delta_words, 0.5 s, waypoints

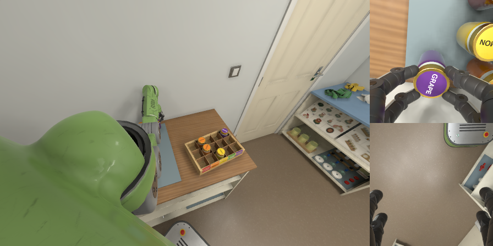R 507 602 -71, 0 100 0, -74 0 67, 126, tips 18 -74 147, 18 74 147, -18 74 147, -18 -74 147. L -208 698 677, -4 100 9, -90 0 -43, 33, tips 19 24 146, 18 -24 146, -18 -23 146, -18 23 146. Base. Head 42 47. Camera 1668, 0 73 68, 100 0 0

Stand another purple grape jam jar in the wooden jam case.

R near 1 tipaway 0 L right 65 up 68 near 20 tipaway 0 close 15t500483495i500525491m500524491r500478492 B500500500 E499500
